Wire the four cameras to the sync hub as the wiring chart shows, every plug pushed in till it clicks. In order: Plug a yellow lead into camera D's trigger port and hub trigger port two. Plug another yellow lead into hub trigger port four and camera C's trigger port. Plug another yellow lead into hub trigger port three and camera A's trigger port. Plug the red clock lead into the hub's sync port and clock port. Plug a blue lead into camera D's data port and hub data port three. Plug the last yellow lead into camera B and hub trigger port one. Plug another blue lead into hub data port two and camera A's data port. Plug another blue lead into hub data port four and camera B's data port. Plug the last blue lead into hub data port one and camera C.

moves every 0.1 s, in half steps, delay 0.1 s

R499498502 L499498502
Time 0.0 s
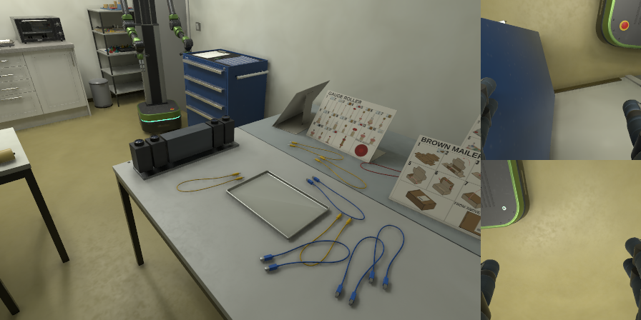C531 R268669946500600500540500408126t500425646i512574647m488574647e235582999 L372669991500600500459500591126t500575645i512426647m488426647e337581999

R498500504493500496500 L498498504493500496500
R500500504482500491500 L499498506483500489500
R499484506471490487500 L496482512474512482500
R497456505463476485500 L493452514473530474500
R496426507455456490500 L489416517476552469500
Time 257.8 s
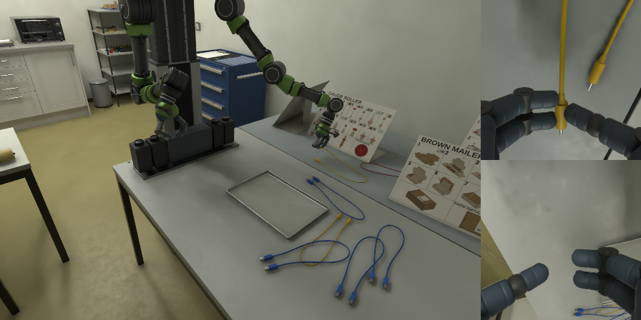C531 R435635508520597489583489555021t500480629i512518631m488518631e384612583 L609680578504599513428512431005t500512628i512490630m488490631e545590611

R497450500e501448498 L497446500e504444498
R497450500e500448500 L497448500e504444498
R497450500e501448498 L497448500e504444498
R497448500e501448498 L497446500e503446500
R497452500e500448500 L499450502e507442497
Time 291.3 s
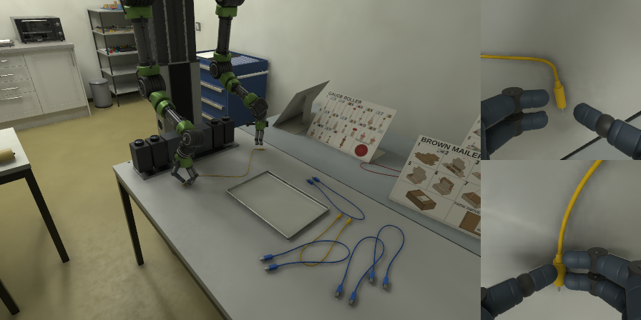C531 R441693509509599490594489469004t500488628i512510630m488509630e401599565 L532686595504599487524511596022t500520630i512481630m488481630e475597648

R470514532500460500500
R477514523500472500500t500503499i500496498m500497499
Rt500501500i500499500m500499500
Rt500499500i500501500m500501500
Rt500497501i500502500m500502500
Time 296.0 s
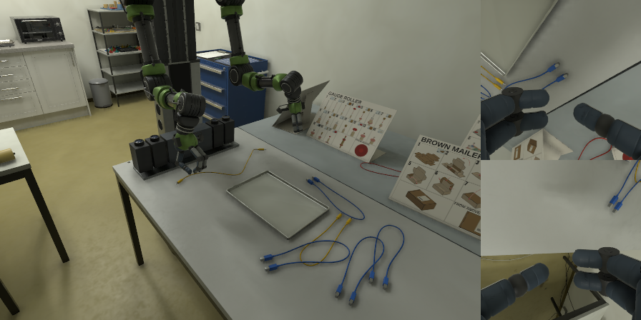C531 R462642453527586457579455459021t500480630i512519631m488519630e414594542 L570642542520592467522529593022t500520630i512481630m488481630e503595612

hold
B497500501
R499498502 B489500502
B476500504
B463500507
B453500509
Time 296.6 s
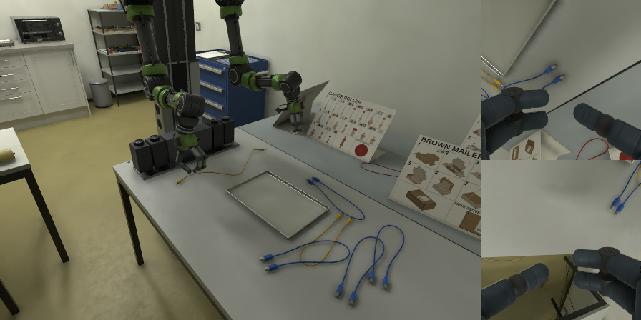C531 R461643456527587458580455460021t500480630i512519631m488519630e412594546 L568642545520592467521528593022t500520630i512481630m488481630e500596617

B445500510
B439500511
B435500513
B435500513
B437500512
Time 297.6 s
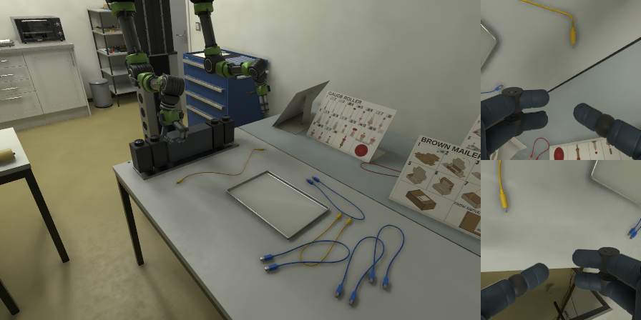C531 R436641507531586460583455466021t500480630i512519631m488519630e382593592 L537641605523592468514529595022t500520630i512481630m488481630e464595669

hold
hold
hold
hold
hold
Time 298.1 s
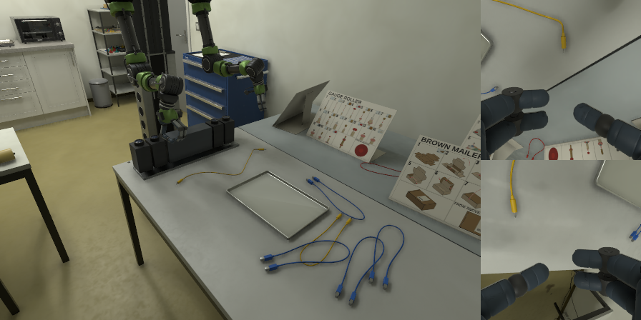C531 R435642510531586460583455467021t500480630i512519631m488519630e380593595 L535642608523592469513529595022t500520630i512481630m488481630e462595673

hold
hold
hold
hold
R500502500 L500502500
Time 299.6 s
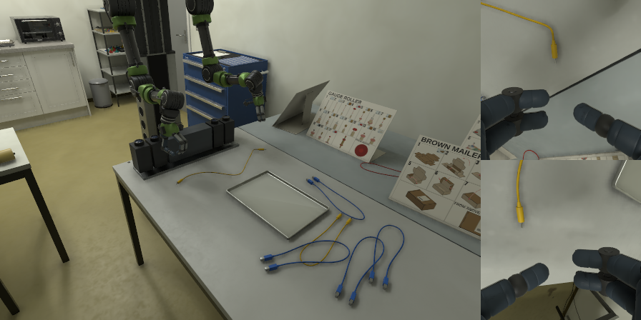C531 R435659510531586460583455467021t500480630i512519631m488519630e379609595 L534659609523592469513529595022t500520630i512481630m488481630e461611673

R499542502e503550497 L499542502e503550497
R500528500e503542497 L499528502e503542497
hold
R499502502
L499500502
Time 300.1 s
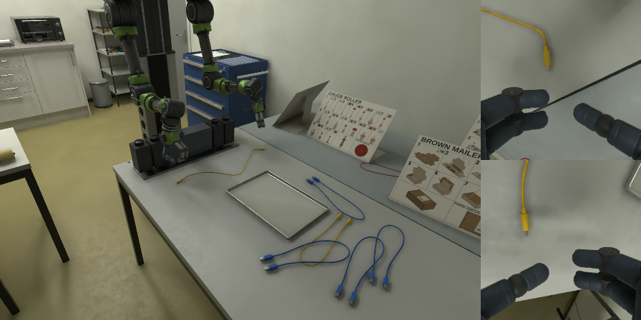C531 R435667510531586460583455467021t500480630i512519631m488519630e379619595 L534667609523592469514529595022t500520630i512481630m488481630e461621673

hold
hold
hold
R498508506506502505500 L496510486506496505500
R497518510514504512500 L493524468514492512500
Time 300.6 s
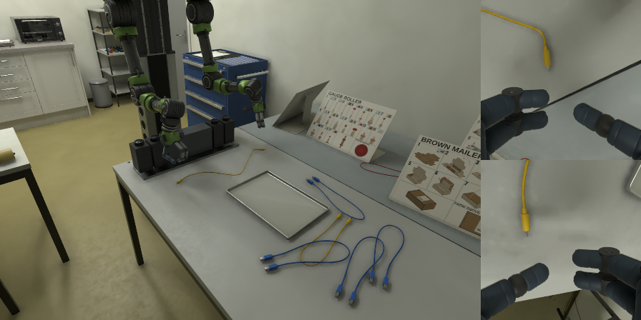C531 R435667511531586460583455467021t500480630i512519631m488519630e379619595 L534667609523592469513529595022t500520630i512481630m488481630e461621673

R497540516520506514500 L492544445517490517500
R500560518521508513500 L492558433519488521500
R500570518521508513500 L492562438519488521500
R500566516520508514500 L493554452520490520500
R499552510518506513500 L494546474515494513500
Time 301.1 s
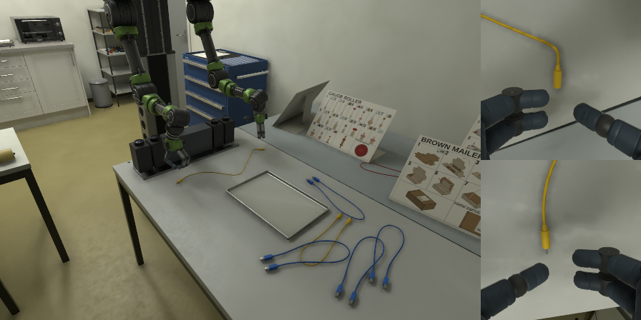C531 R434679514520594472585469457021t500480630i512519631m488519630e384617591 L533679597512598483502516599022t500520630i512481630m488481630e471614658

R499538507516504511500 L495538488
R499520504 L497526497
hold
hold
hold
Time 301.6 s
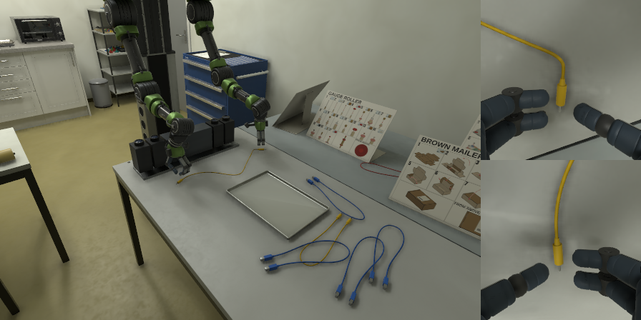C531 R434685515514597480585478453021t500480630i512519631m488519630e388613585 L532685594508599489500511599022t500520630i512481630m488481630e476608650

hold
R500512497508502507500 L500514500500500503500
R501526493514502512500 L501528496
R501538490515502513500 L501542496
R501544493511500509500 L501544496
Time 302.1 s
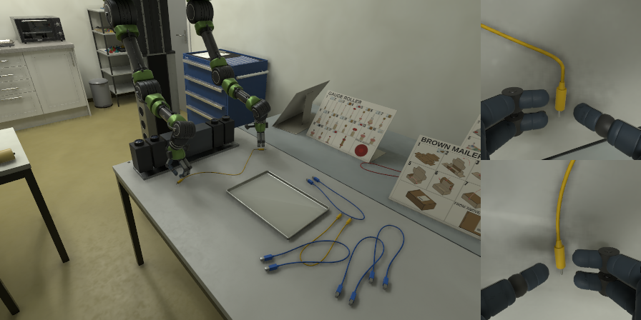C531 R434688514509598485586484451021t500480630i512519631m488519630e391610582 L532688594506599489500511599022t500520630i512481630m488481630e477607649

R500538497506500505500 L500538500
R499526502 L500526500
R500512503
R500506503 L499506502
Rt500499501
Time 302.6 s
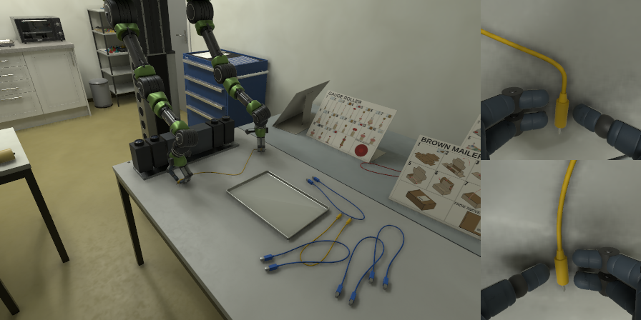C531 R434695514506599488586489450020t500481629i512519631m488519630e397603574 L533695593507599489500511599021t500519629i512481630m488481630e481603645

Rt500498501
hold
Rt500503501i500495500m500496500 Lt500498502i500504500m500504500
Rm500495500 Lt500497501i500505500m500505500
Rt500503501i500495500 Lt500497501
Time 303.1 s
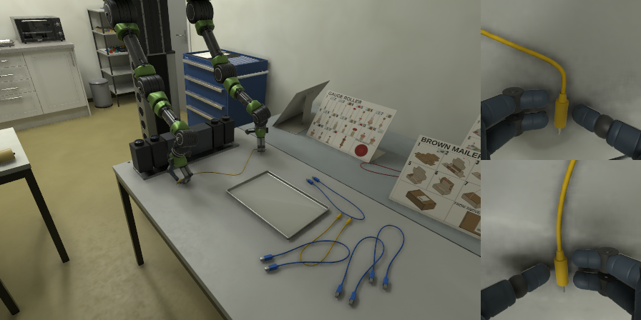C531 R434695514506599489586489450017t500483628i512517631m488517630e397602573 L533695593506599489500511599018t500518628i512482630m488483630e481602644

Rt500503501i500495499m500495500 Lt500497501i500505500m500505500
Rt500503501i500495499m500495500 Lt500497501i500505500m500505500
Rt500503501i500495500m500495500 Lt500497502i500505500m500505500
Rt500498501i500501500m500495500 Lt500499502i500505500m500502500
Rt500500501i500499499m500499499 Lt500501500i500501499m500501499
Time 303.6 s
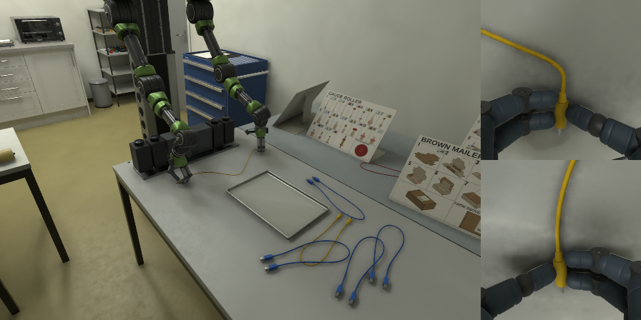C531 R435695514506599489586489450007t500487628i512512631m488511631e397603573 L533695593506599489500511599007t500512628i512489631m488489631e481602644

Rt500503499i500497498m500498498 Lt500499499i500502498m500502498
Rt500505497i500495497m500497497 Lt500496497i500503497m500504497
hold
Rt500504498i500495498m500496498
L497502503
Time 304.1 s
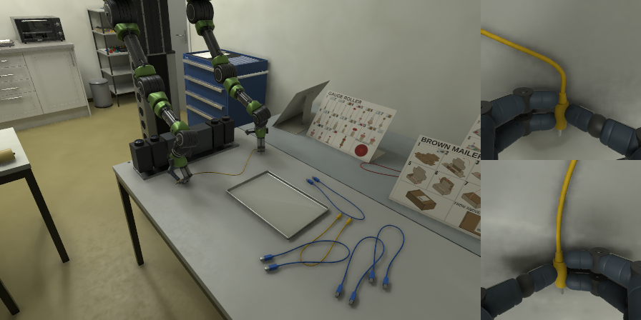C531 R435695514506599489586489450006t500488627i512511630m488511630e397603573 L533695593506599489500511599005t500512627i512489630m488489630e481602644

R497502503 Li500503499
Lt500497499m500504499
L497502503
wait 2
Rt500502499i500498499m500498499
R499500502t500500501i500499500m500499500
R499500504t500498500i500501500m500502500
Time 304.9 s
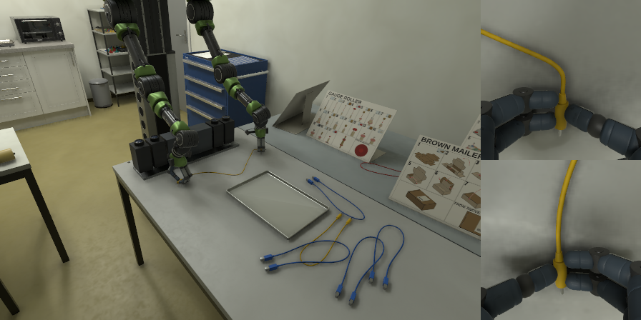C531 R435695514506599488586489450006t500488627i512511630m488511630e397603573 L533695593507599489500511599005t500512627i512489630m488489630e481602644

R500500506t500497500i500503500m500503500
R499502507t500496500i500504500m500504500
R500502506i500504500
R499502504t500496501
Rt500496502
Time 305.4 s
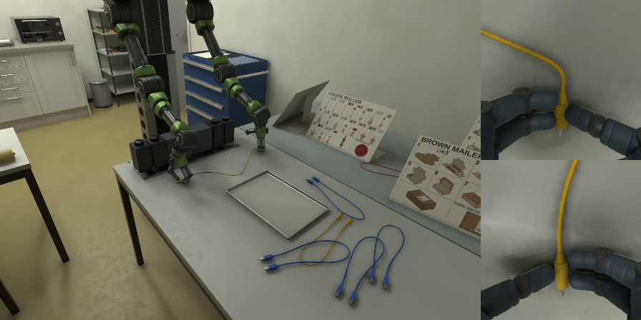C531 R435695514506599488586489450012t500486626i512515630m488515630e397603574 L533695593507599489500511599005t500512627i512489630m488489630e481602644

Rt500495502
hold
Rt500495502
R497502503
Rt500500504i500495500m500495500
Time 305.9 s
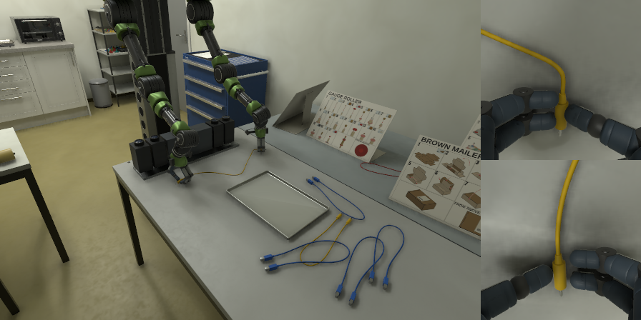C531 R435695514506599488586489450015t500484626i512517630m488515630e398603574 L533695593507599489500511599005t500512627i512489630m488489630e481602644

Rt500501503
R497504503t500501503m500495500
Rt500502502i500495500m500495500
Rt500502502i500495500m500495500
Rt500497502i500498500m500501500
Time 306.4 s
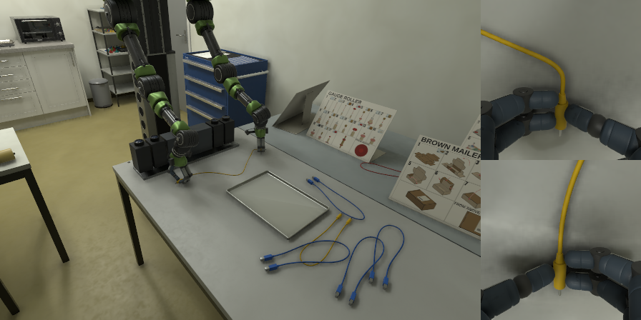C531 R435695514506599489586489450008t500486627i512512631m488510631e397603574 L533695593507599489500512599005t500512627i512489630m488489630e481602644

Rt500499501i500499499m500499499
Rt500501500i500498498m500497498
Rt500503499i500497497m500495497
hold
Rt500503499i500496498
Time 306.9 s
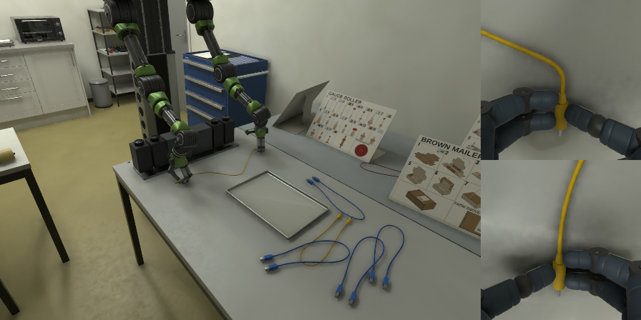C531 R435695514506599489586489450006t500487627i512510630m488509630e398603573 L533695593507599489500511599005t500512627i512489630m488489630e481602644

Rt500503500i500497499
R499504502
R499506502
hold
hold
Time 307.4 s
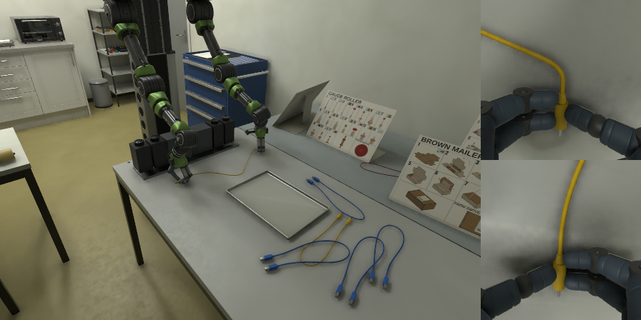C531 R435696514506599489586489450005t500487626i512510630m488509630e398602573 L533695593507599489500511599005t500512627i512489630m488489630e481602644

hold
R496490505502502501500 L497488503502500501500
R496472505 L497472503
R498448499498496496500 L499444502498500499500t500498499
R501426490492488488500 L498418499495502493500t500498500m500502499
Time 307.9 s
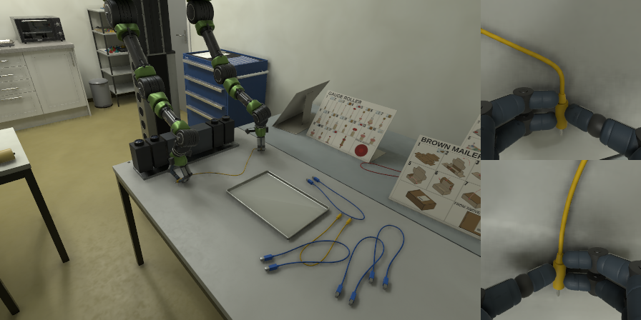C531 R435693514505599489586490450005t500487628i512510630m488509630e397603574 L533693593506599489500511599005t500512627i512489630m488490630e480603645

R493408486485470477500 L495394490486506483500
R482396487482452469500 L491380479478508473500t500497499m500503498
R467382490480436467500t500504498i500496498 L482370474472510462500t500497498i500503498
R457366492481426473500 L472362474468512454500t500496499i500503499m500503499
R449356498479422485500 L464358477467510453500t500502503i500500502m500499502
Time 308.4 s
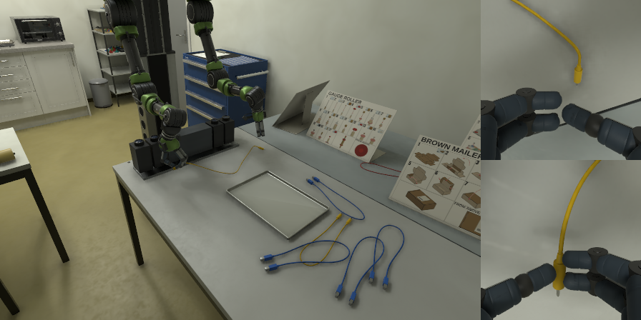C531 R432672511528595484593469480005t500487628i512510630m488509630e385615586 L532668589522594475508524597000t500509627i512492629m488493629e470613656

R461388503484442494500 L469390487475506465500t500499503i500502502m500502502
R475440505490468499500 L484440494486502480500t500498503i500503502m500503502
R493482502 L496482499t500496501
Ri500497499m500497499 Lt500499499i500501499m500501499
Rt500503499i500498499m500498500 Lt500496497i500504498m500503498
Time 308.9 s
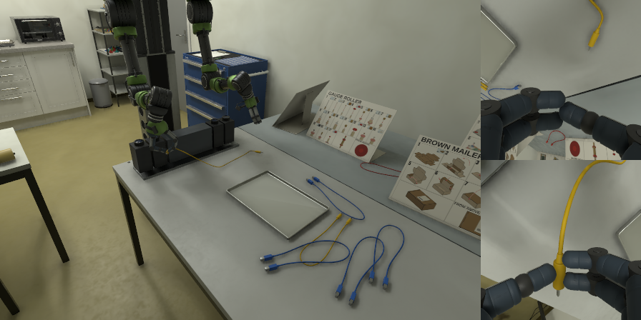C531 R426655511537592487592464513005t500487628i512510630m488509630e377619592 L528651586539584462517534592000t500507630i512495631m488495631e460619664

Lt500494496i500505497m500505497
R497496503m500497499
Ri500497499 Lt500499500i500501500m500501500
hold
hold
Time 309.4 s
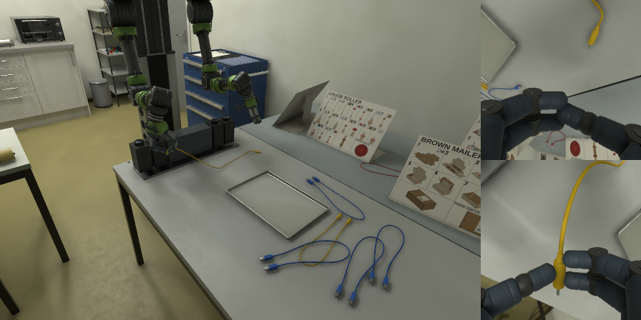C531 R426654511537592486593464513005t500487628i512510631m488509631e377619592 L527651586539584462517534592000t500505628i512497630m488497630e460619664

hold
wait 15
Rt500504498
hold
hold
hold
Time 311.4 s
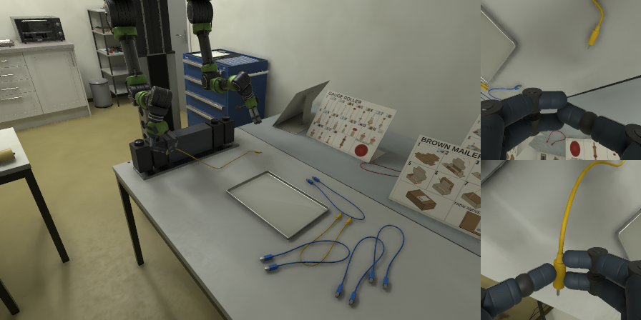C531 R426655511537592486593464513005t500487628i512510631m488509631e378618592 L528651586539584462517534592000t500506629i512497630m488497630e460619664

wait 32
Rt500504497m500498500
hold
hold
hold
Rt500503499m500496498
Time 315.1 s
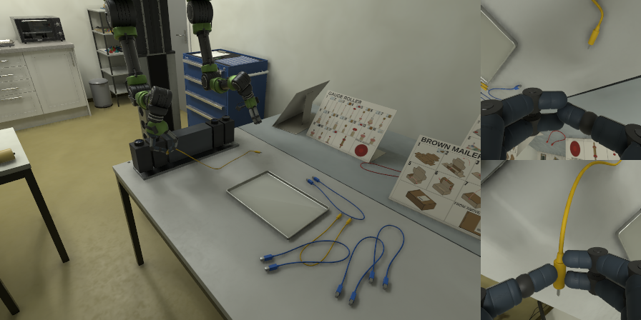C531 R426655511537592486593464513004t500488627i512510631m488510632e378618592 L528651586539584462517534592000t500506629i512497630m488497630e460619664

hold
hold
hold
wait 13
Rt500502499m500496497
hold
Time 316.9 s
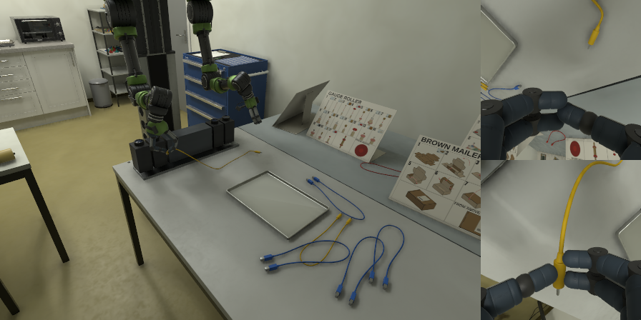C531 R426655511537592486593464513004t500488627i512510631m488509632e378618592 L528651586539584462517534592000t500506629i512497630m488497630e460619664

hold
hold
hold
Ri500498499
hold
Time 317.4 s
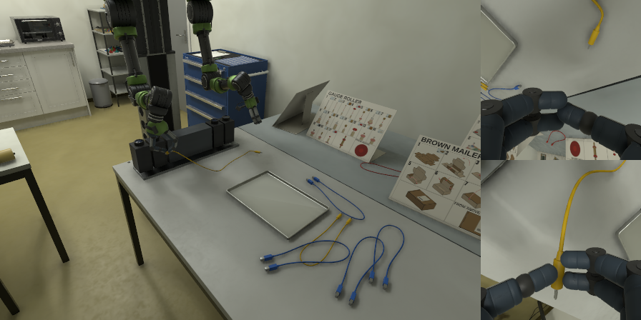C531 R426655511537592486593464513003t500488627i512508630m488508631e378618592 L528651586539584462517534592000t500506629i512497630m488497630e460619664

hold
hold
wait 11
R499516502502502504500
R499536502502506507500
R499556502504510511500
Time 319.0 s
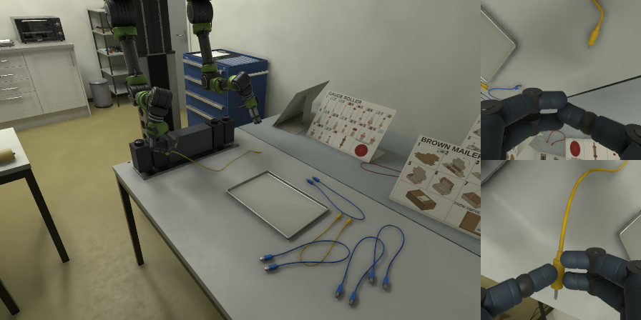C531 R426655511537592487593465512003t500488627i512508630m488508631e378618592 L528651586539584462517534592000t500506629i512497630m488497630e460619664

R499566502505512512500
R500572503504512514500
R500574503504512514500
R500574503504512514500t500503499m500496498
R499574502505512512500
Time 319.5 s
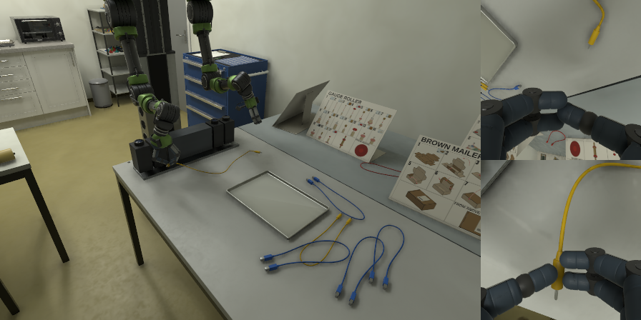C531 R426670511527595487596473503003t500488627i512508630m488508631e380617591 L528651586539584462517534592000t500506629i512497630m488497630e460619664

R499574502507512514500t500504498i500498499m500495497
R497574503507512514500
R500568500505512512500
R499564502505510512500
R499550502505508510500t500505497
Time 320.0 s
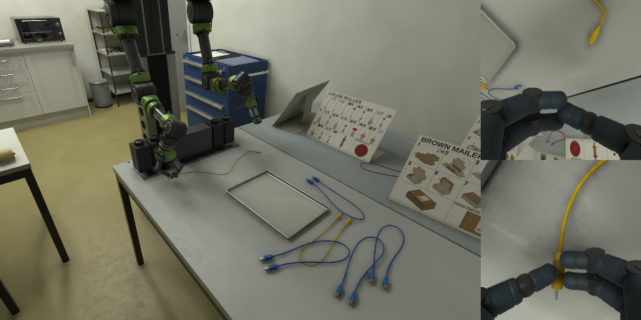C531 R426688511515598490598484492002t500488627i512508630m488508631e385614585 L528651586539584462517534592000t500506629i512497630m488497630e460619664

R499536502503506505500t500504498m500496498
R499518502t500501500i500499500m500499500
Rt500499500i500501500m500501500
Rt500498500i500503501m500502500
Rt500496500i500504501m500504500
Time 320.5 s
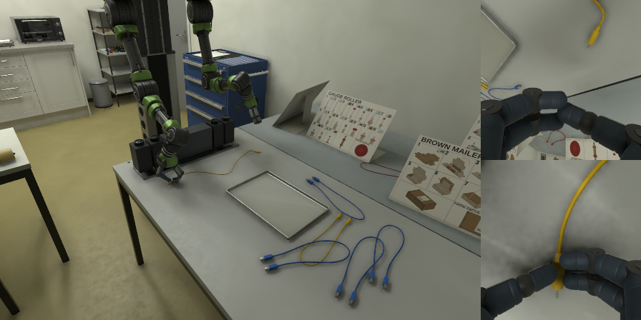C531 R426694511511599492599488489003t500488627i512508629m488508631e389611581 L528651586539584462517534592000t500506629i512497630m488497630e460619664

Rt500495500i500505500m500505500
Rt500489502i500511501m500511500
R499498502499500502500t500492502
Rt500496502
Rt500498501
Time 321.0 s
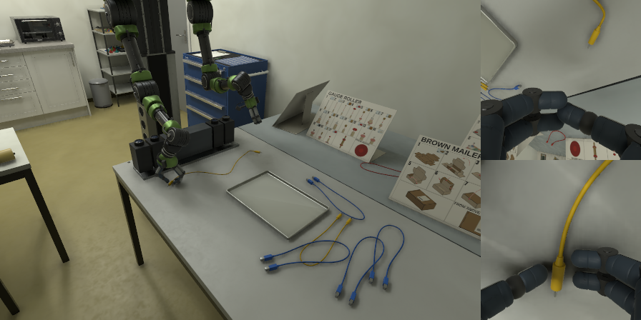C531 R426695511511599491599488489023t500479628i512519631m488519631e389611581 L528651586539584462517534592000t500506629i512497630m488497630e460619664

hold
Rt500498501
R499496504t500498502
R496480505
R496462505
R495448506
R495448506t500501499
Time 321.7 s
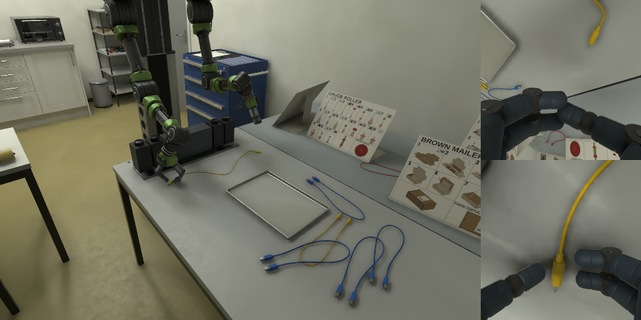C531 R425693511510599491599489489026t500477630i512521631m488521631e388612582 L528652586539584462517534592000t500506629i512497630m488497630e460619664

R496462505
hold
hold
hold
hold
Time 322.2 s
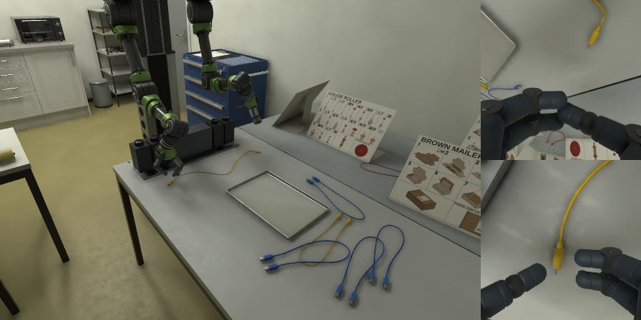C531 R425685512510599491599489489026t500478629i512521631m488521631e386613584 L528651586539584462517534592000t500506629i512497630m488497630e460619664

hold
R499498502
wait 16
R499498502500502500500t500501500i500499500m500499500 L499500502502500501500
R497498500502508501500 L499516502506506508500t500501500i500499500m500499500
R497498500502514504500t500504498i500497499m500497499 L499536502514510515500t500507501i500492501m500493501
R497498497502522507500t500501499i500499499m500499499 L502564501526518525500t500512500i500486500m500489500
R498498496502526507500t500503499i500497499m500497499 L504584501536522531500t500513500i500486500m500486500
